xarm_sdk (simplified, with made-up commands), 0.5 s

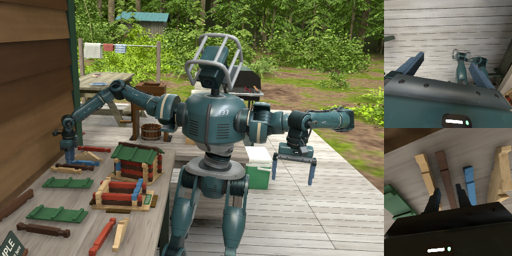R 112 -727 50, -1 -2 -100, -98 -17 1, 37. L 362 358 238, 0 0 -100, 0 -100 0, 110. Base. Camera 1470 300 722, -92 -26 -29, -28 96 4
right.set_servo_cartesian([111.8, -727.5, 49.9, 179.4, -1.1, -80.0])
right.set_gripper_position(288)
left.set_servo_cartesian([362.0, 357.6, 237.9, 179.8, -0.1, 0.0])
left.set_gripper_position(850)
base.move(0.0, 0.0, 0.0)

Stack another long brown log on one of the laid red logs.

right.set_servo_cartesian([110.8, -725.9, 19.4, 179.4, -1.1, -80.0])
left.set_servo_cartesian([362.3, 357.4, 237.9, 179.8, -0.1, 0.0])
